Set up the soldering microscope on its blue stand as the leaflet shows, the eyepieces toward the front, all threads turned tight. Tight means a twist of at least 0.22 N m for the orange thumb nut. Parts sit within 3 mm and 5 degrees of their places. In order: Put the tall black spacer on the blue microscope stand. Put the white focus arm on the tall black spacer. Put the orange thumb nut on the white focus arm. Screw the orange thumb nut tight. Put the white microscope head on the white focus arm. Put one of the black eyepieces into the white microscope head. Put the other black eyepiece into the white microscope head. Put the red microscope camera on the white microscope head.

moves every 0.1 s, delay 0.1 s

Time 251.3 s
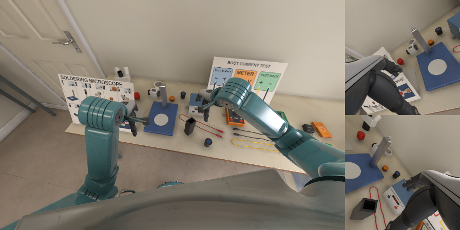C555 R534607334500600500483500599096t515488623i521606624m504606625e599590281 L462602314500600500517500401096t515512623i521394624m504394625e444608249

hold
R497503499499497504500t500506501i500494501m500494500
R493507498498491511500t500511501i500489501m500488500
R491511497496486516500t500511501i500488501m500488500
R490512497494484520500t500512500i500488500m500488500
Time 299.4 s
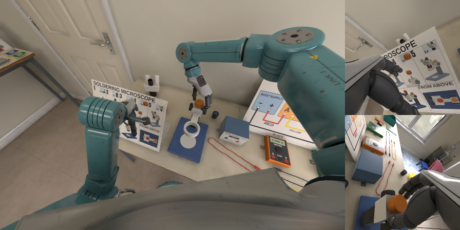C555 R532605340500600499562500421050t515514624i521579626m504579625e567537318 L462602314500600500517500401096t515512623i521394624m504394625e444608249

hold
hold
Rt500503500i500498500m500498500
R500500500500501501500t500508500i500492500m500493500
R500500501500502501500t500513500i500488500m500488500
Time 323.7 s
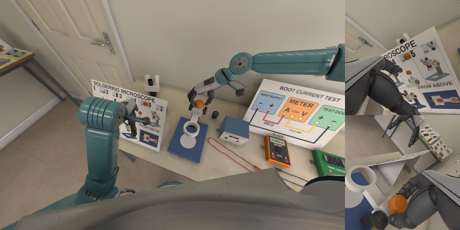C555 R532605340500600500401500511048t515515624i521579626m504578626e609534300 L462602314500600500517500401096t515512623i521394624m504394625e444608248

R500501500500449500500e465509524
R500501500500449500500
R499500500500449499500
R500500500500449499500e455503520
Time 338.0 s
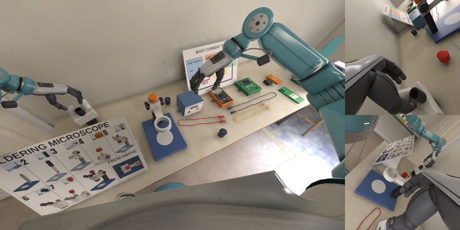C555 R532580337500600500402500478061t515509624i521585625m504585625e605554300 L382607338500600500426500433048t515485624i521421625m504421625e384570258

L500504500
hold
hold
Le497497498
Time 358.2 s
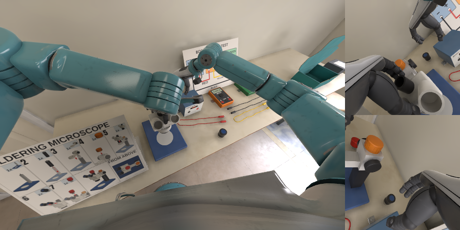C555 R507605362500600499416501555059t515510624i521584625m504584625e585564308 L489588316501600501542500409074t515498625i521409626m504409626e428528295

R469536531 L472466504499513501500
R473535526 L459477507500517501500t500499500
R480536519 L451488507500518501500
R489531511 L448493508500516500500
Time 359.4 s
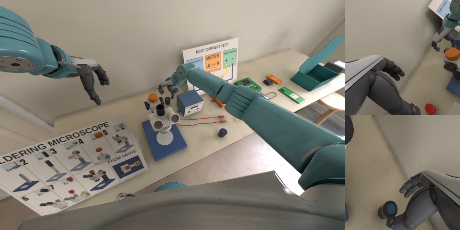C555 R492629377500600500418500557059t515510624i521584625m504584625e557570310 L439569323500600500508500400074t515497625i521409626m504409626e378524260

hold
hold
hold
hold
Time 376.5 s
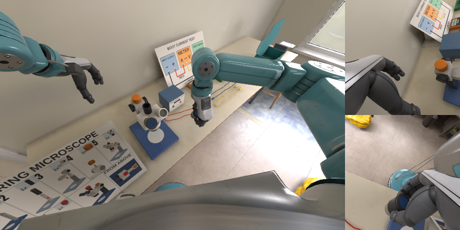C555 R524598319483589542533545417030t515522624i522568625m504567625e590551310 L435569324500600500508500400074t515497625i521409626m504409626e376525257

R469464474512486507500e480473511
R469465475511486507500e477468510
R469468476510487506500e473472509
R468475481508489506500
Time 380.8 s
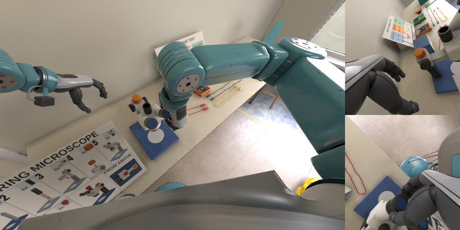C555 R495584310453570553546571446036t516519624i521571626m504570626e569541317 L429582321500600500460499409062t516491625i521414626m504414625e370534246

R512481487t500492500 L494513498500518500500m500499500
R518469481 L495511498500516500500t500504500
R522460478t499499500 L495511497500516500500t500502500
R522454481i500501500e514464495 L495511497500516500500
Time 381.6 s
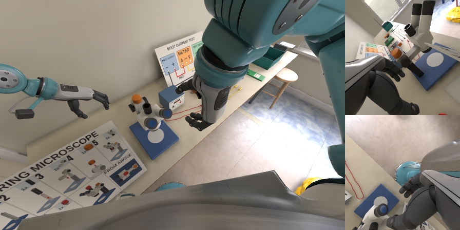C555 R510555297453570554546571447059t515510624i521583626m504584626e579520313 L424594319500600500417500444066t515494624i521413625m504413625e369539244

R510475495 L490521496500530500500
R505488498 L490523496500532500500
L490522496500532500500
L490523496500532501500
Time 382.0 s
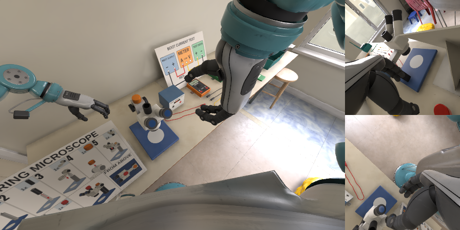C555 R514546295453570553546571447059t515510624i521583626m504584626e582514310 L420602317501600500401500483066t515494624i521413625m504413625e371542250

R499500500 L490523496501532501500
L491524496501532500500
L491524495500532500500e515509524
L491526496500532501500e516508523
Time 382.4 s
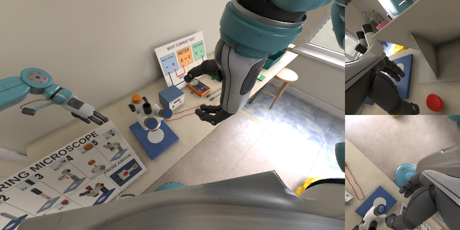C555 R514546295453570553546571446059t515510624i521583626m504584626e581514310 L416612315501600500404501528066t515494624i521413625m504413625e376547258

L491526497500532501500e518509523
L493528497500531501500
L495527498500526501500
L498524498500518501500
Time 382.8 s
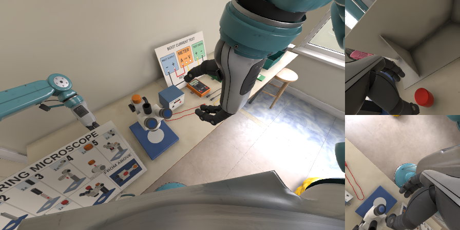C555 R513546295453570553546571447059t515510624i521583626m504584626e581514310 L412623313500600500426500567066t515494624i521413625m504413625e383551268

L499517500500510501500
L500509500
hold
L500500500501500500500
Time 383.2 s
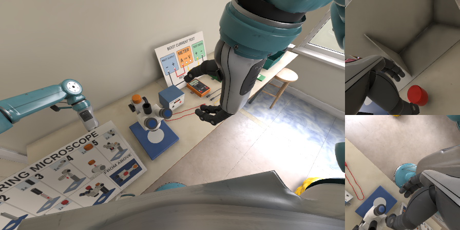C555 R514546295453570553546571446059t515510624i521583626m504584626e581514310 L412629313500600500435500576066t515494624i521413625m504413625e387555271

hold
Lt500497500i500503500m500502500
L500507500t500494500i500506500m500505500
L500515501i500506500
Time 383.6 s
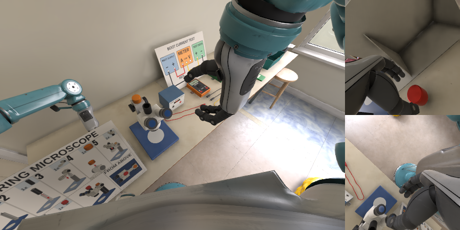C555 R514546295453570553546571447059t515510624i521583626m504584626e581514310 L412629313500600500435500576065t515494624i521413625m504413625e387555271

L500521500t500495500i500506500m500505500
L500522500t500495500i500505500m500505500
L500520500i500505500m500505500
L500515501t500496500i500505500m500505500
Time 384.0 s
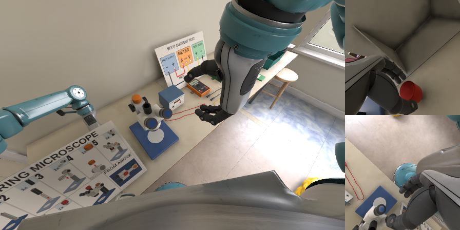C555 R514546295453570553546571446059t515510624i521583626m504584626e581514310 L412637313500600500435500576052t515487624i521421625m504419625e390559272

L500509500t500496500i500505500m500505500
Lt500496500i500504500m500505500
Lt500496500i500504500m500505500
Lt500496500i500501500m500505500
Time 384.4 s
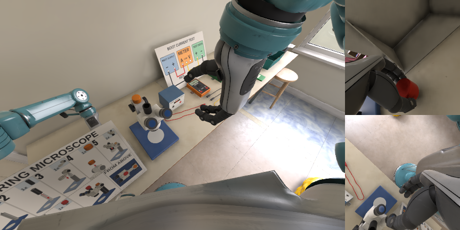C555 R514546295453570553546571446059t515510624i521583626m504584626e581514310 L412641313500600500435500576042t515483624i521426625m504425625e392562273

Lt500501500i500499500m500505500
Lt500498500i500501500m500501500
Lt501489498i500506499m500502499
Lt501485498i500508499m500503499
Lt500489498i500506499m500503499
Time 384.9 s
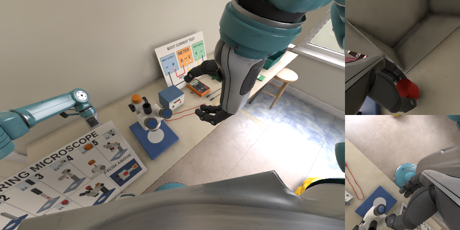C555 R514546295453570553546571447059t515510624i521583626m504584626e581514310 L412641313500600500435500576039t515482624i521427625m504428626e391562273

Lt500489498i499507499m500504499
Lt501487497i499509498m500505498
Lt501486497
Lt501484497i500511498m500507498
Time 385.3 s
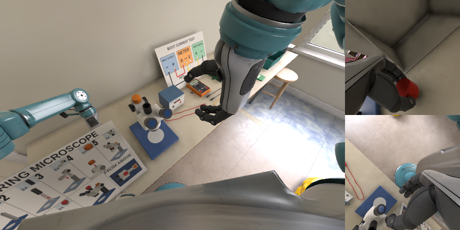C555 R514546295453570553546571446059t515510624i521583626m504584626e581514310 L412641313500600500435500576037t515480624i521428625m504428625e391562273

L500495500
L500481500e492487499
L502466503500499500500t501483497i499511498e489480498
L508455507500498500500t501482496e491477499
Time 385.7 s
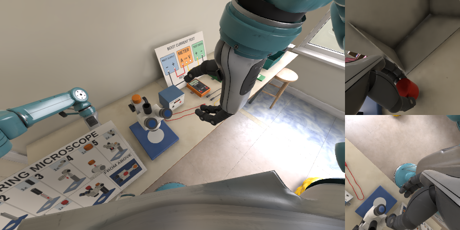C555 R514546295453570553546571446059t515510624i521583626m504584626e581514310 L412638313500600500435500576037t515480624i522428625m504429625e390559273

L515450511500497499500t502480496i499512497m501507498e496478503
L518448514499496500500t502479495i499514497e500478506
L520449515499496500500e504479509
L521450516500497500500e506479510
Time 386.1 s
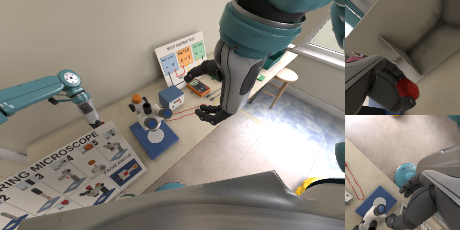C555 R513546295453570553546571447059t515510624i521583626m504584626e581514311 L417618317500600500432500573036t515480624i521428625m504429625e388550273

L521450516500497499500e509479512
L521451516500496499500e510480511
L522451516500496500500e513479513
L523452515500496500500e515479513
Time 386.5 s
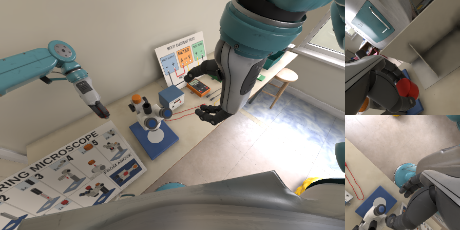C555 R514546295453570553546571446059t515510624i521583626m504584626e581514310 L425600323500600500429500571036t515480624i521428625m504429625e391541278

L525452514500496500500e518479515
L528453512500496500500e519480514
L531455509500496500500e519479512
L536458506500496500500e519478509
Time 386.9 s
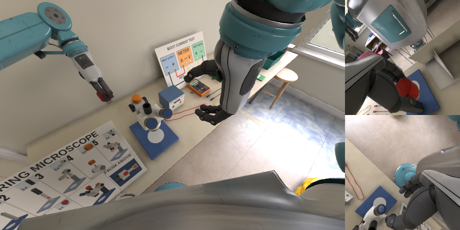C555 R514546295453570553546571446059t515510624i521583626m504584626e581514310 L436577330500600500425500566036t515480624i521428625m504429625e398533283

L541464500500496500500
L546474492500496500500
L549485485500497499500
L550496480500497499500e505495501
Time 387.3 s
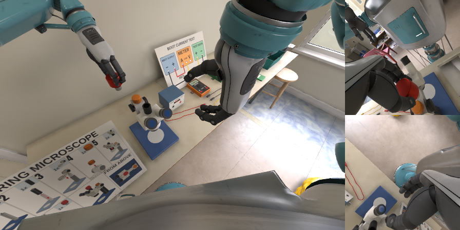C555 R513546295453570553546571446059t515510624i521583626m504584626e581514310 L453563330499600500421499561036t515480624i521428625m504429625e405525287

L547506478500497499500
L539516480500497500500
L528523486
L514523493500498499500
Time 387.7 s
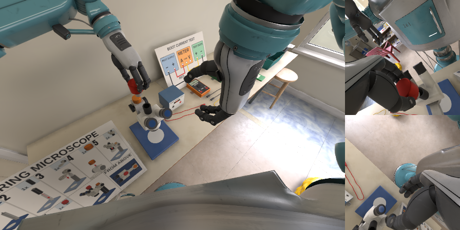C555 R513546295453570553546571447059t515510624i521583626m504584626e581514311 L472564322499600501419499558036t515480624i521428625m504429625e407525288

L504519498
L499510499
hold
L500500500
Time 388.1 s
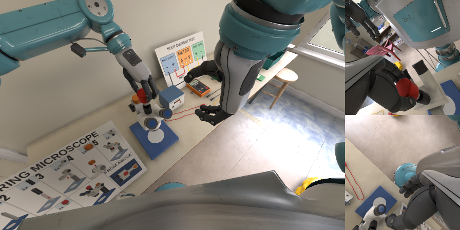C555 R514546295453570553546571446059t515510624i521583626m504584626e582514310 L476572320500600501417500556036t515480624i521428625m504429625e407529288

hold
hold
L500502500499500500500
L500504501
L500505501
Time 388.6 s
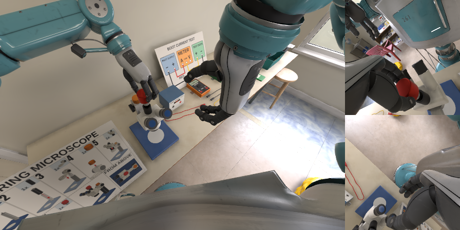C555 R513546295453570553546571447059t515510624i521583626m504584626e581514311 L476572320500600500417500556036t515480624i521428625m504429625e407529289

L500505501500500501500
L500505500
L500505500
L500505500
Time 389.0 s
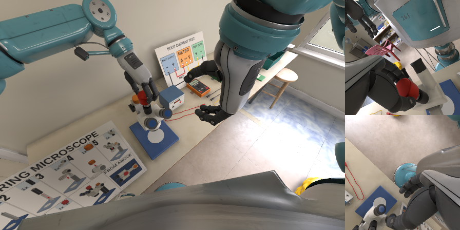C555 R513546295453570553546571446059t515510624i521583626m504584626e581514310 L476575321499600500417499557036t515480624i521428625m504429625e408531289

L500506500
L500506500
L500506500e499501500
L500505500e499499500
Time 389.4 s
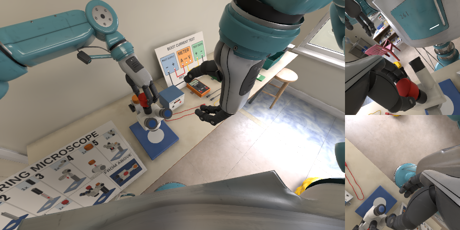C555 R513546295453570553546571446059t515510624i521583626m504584626e582514310 L476577320499600500418500557036t515480624i521428625m504429625e407532289

L500505500e500500500
L500505500
L500506500
hold
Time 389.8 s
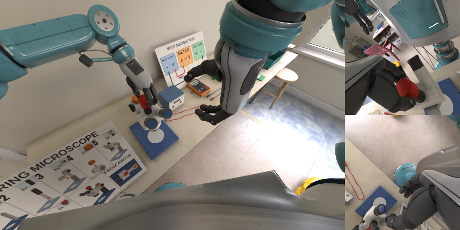C555 R513546295453570553546571447059t515510624i521583626m504584626e581514310 L475579320499600500418500557036t515480624i521428625m504429625e407532289

hold
L500500500
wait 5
L500500501t501487498i500508498m500504499
L500499501t500498500i500501500m500501500
Lt500501500i500499500m500499500
L500498500t500501500i500499500m500498500
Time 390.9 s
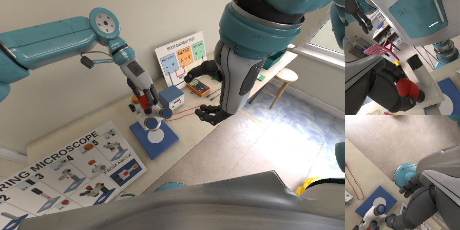C555 R513546295453570553546571446059t515510624i521583626m504584626e581514310 L475580321499600500418500557037t515481624i521428625m504429625e407533289

L500495500t500502500i500498500m500498500
L500492500t500502500i500498500m500497500
L500485500t500507500i500492500m500492500
L500478498t500511500i500488500m500487500
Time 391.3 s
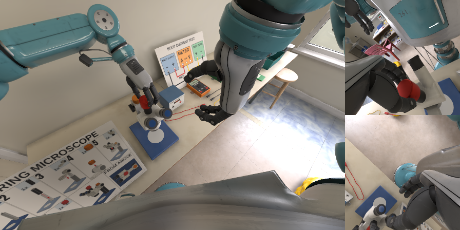C555 R513546295453570553546571446059t515510624i521583626m504584626e581514310 L475578321499600500417500556042t515483624i521426626m504426626e407532289

L501467492i500489500
L503461483e495478494
L505467468e488480490
L507478455m500499500e484485488
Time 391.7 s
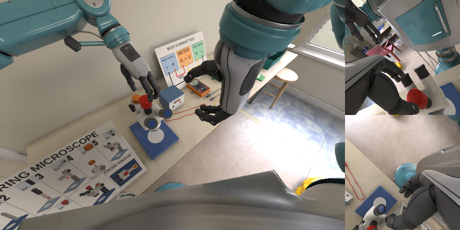C555 R513546295453570553546571446059t515510624i521583626m504584626e581514310 L476566317499600500417499556064t515493624i521414626m504414626e406526288

L507487451e483492488
L507490454e486491489
L506492462
L505494471
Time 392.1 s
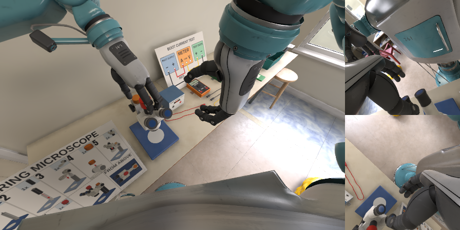C555 R514546295453570553546571446059t515510624i521583626m504584626e582514311 L479559299499600500417499556066t515494624i521413626m504413626e400521283

L502497484
hold
L500500500
hold
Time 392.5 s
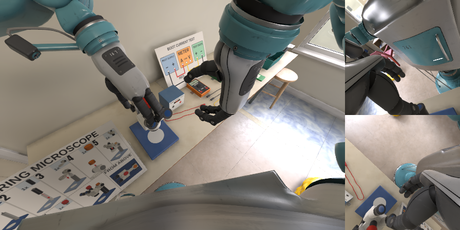C555 R513546295453570553546571446059t515510624i521583626m504584626e582514311 L480557291499600500417499556066t515494624i521413626m504413626e398519281

hold
hold
hold
hold
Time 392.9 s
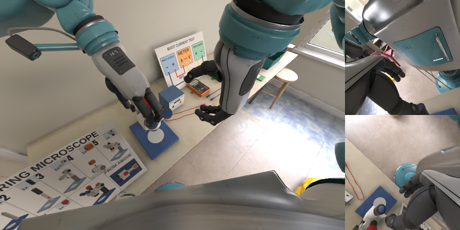C555 R513546295453570553546571446059t515510624i521583626m504584626e581514311 L480557291499600500417500556066t515494624i521413626m504413626e398519281

hold
hold
hold
hold
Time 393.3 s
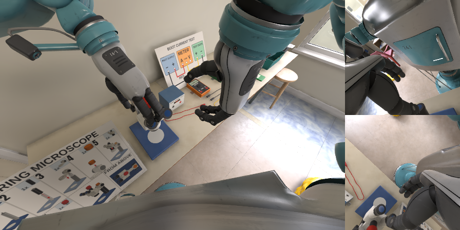C555 R513546295453570553546571447059t515510624i521583626m504584626e581514311 L480557291499600500417500556066t515494624i521413626m504413626e398519281

done
